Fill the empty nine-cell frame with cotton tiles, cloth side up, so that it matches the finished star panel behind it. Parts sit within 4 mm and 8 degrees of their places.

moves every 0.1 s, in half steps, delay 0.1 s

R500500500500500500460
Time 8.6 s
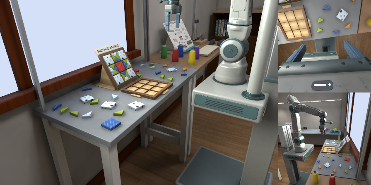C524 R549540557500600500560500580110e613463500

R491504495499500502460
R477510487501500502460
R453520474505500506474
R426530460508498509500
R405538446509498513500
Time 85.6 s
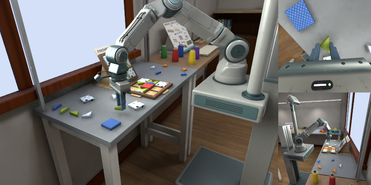C524 R478605451499600500452499588027e535506500

R574478603499552498500
R578492610501556498500e571434550
R580496611501558498500
R582500611501558498500
R582500611501556498500
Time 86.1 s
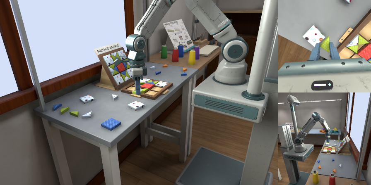C524 R497601478499600500497500600027e553487512

R580500611501556498500
R579500608501556498500
R575506601501552498500
R566510590500546500500
R548516566500534500500
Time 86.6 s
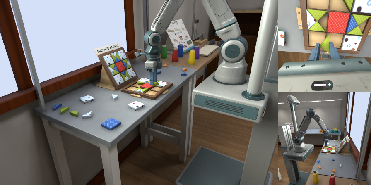C524 R518602504500600499544500590027e571476518

R530518542500522500500
R513518518502510499500
R505512506
R500506500
hold
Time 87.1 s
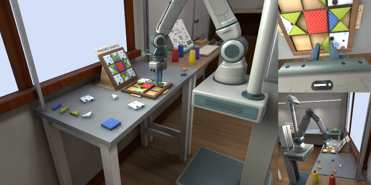C524 R523605512500600500556500583027e573475519

hold
hold
R501506498499500502504
R501512498
R500516500
R500516500
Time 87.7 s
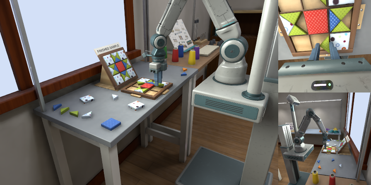C524 R523607512499600500556500583027e572475519

R500512500
R500506500500500500510
R500500500500500500508
R500498500
R501486502500498500500
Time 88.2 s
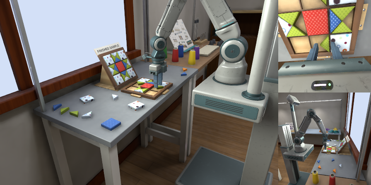C524 R523609512499600500556500583035e570477520

R501472511500496500500e524490509
R501462540500484500500
R500464573500468500508
R498476601500456500500
R497488618500448500500
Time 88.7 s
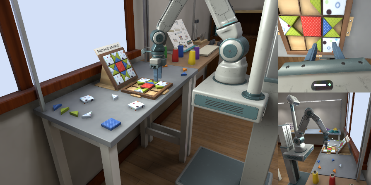C524 R523602522499600500542500591043e577474524

R499496625500446500500
R501498625500444500500
R501500625500444500500
R499502625500444500500
R499502625502446501500
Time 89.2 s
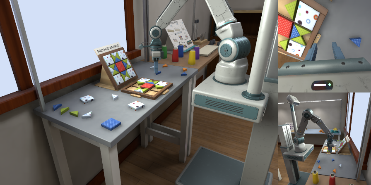C524 R523601553500600499495501600043e583479541

R499500625501446502500e528540575
R499500625501444502500e530546575
R501500625500444500500e527550572
R500502623502446501500e520554566
R498504620502446501500
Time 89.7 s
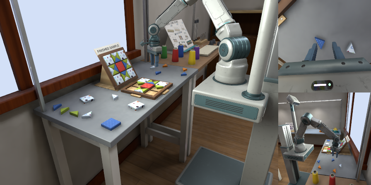C524 R523601585500600499449501586043e590490560

R501510611502452501500
R501514592502460501500
R499520562502472501500
R498524535502482501500
R500520515
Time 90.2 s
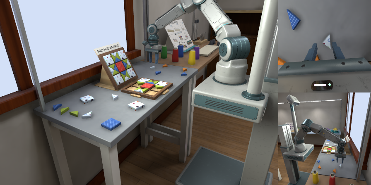C524 R523604608500600500423500563043e593503573

R501512504
hold
R498502499
hold
hold
R500510500
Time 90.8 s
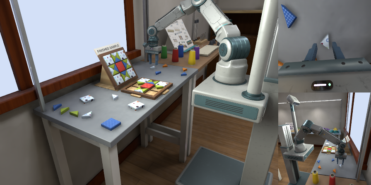C524 R523607609500600500421500562043e592506575

R501522498
R501528498
R500524500
R500516500
R500510500500500500460
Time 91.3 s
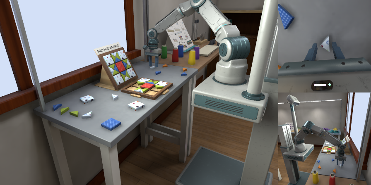C524 R523611609500600500421500562043e591508576

R500504500500500500460
R502500501500500500473
hold
R500498500
R501484498
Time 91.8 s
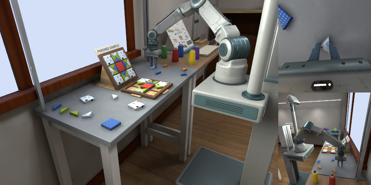C524 R523612609500600500421500562027e591508576

R498466491500506500500
R498450462500522500500
R496446428499540498500
R493458396499556498500e492432441
R493476379499566498500e485436435
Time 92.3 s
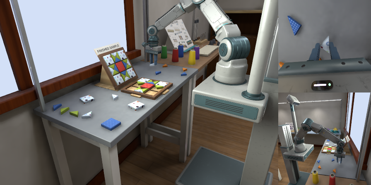C524 R523604602500600500431500573027e591500570

R493492373500572500500
R494496371500572500500
R494498371498572499500
R494500371498574499500
R494500371498574499500
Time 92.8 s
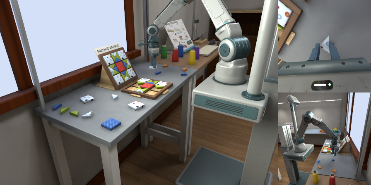C524 R521601570500600500485500599027e585485552

R493500373498572499500
R493504381498566499500
R495510396500560500500
R497516424501544498500
R497518453500528500500
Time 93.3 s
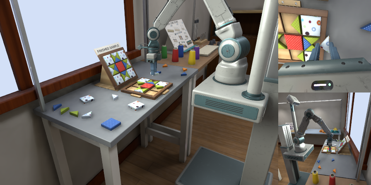C524 R519602540500600500544500590027e577478533

R498518479498514499500
R500512494
R501506498
hold
R500500500
